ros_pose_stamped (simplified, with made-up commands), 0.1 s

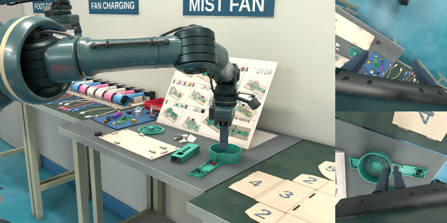R 468 -493 65, 0 0 -100, -98 -19 0, 14. L 473 87 311, 0 0 -100, 0 100 0, 110. Base. Camera -514 -789 452, 86 42 -27, 44 -90 0
right_pose: {position: {x: 0.4682, y: -0.4927, z: 0.0649}, orientation: {x: -0.770, y: 0.638, z: -0.001, w: 0.001}}
right_gripper: {position: 0.0142}
left_pose: {position: {x: 0.4730, y: 0.0866, z: 0.3114}, orientation: {x: 0.000, y: 1.000, z: 0.000, w: 0.000}}
left_gripper: {position: 0.1100}
base: {forward: 0.0000, left: 0.0000, turn_left: 0.000}

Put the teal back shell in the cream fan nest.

right_pose: {position: {x: 0.4681, y: -0.4926, z: 0.0609}, orientation: {x: -0.768, y: 0.640, z: -0.002, w: 0.002}}
left_pose: {position: {x: 0.4729, y: 0.0867, z: 0.3114}, orientation: {x: 0.000, y: 1.000, z: 0.000, w: 0.000}}
